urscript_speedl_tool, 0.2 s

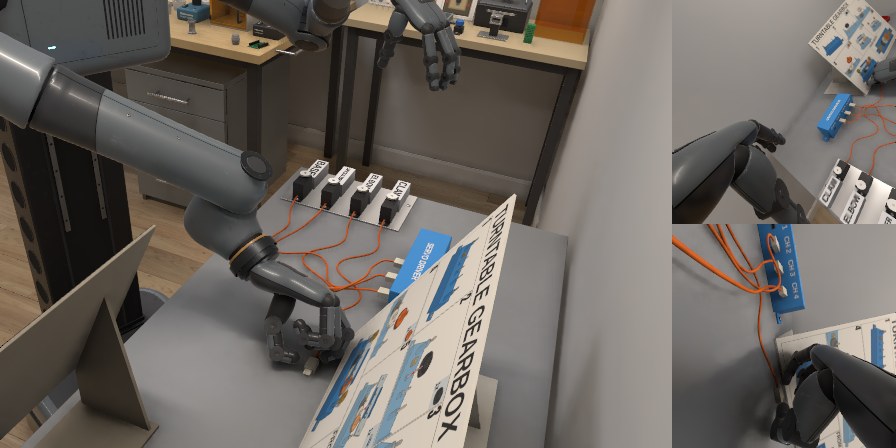R 12 554 522, 12 76 -64, 99 -16 -1, 12, tips 17 27 107, 26 66 109, 6 44 75, -13 40 67. L 148 319 961, 0 100 0, -71 0 71, 96, tips 17 13 122, 29 -106 123, 6 -107 125, -18 -107 121. Base. Camera 564, 4 55 84, 100 -8 0

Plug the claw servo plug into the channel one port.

speedl(in_tool([0.008, -0.008, 0.007, 0.00, 0.00, 0.00]), a=5) # right
rq_move(222) # right
set_thumb([0.000, 0.000, 0.000]) # right
set_index([0.000, 0.000, 0.000]) # right
set_middle([0.000, 0.000, 0.000]) # right
set_ring([0.000, 0.000, 0.000]) # right
speedl(in_tool([0.000, 0.000, 0.000, 0.00, 0.00, 0.00]), a=5) # left
rq_move(0) # left
set_thumb([0.000, 0.000, 0.000]) # left
set_index([0.000, 0.000, 0.000]) # left
set_middle([0.000, 0.000, 0.000]) # left
set_ring([0.000, 0.000, 0.000]) # left
set_base([0.000, 0.000, 0.00])
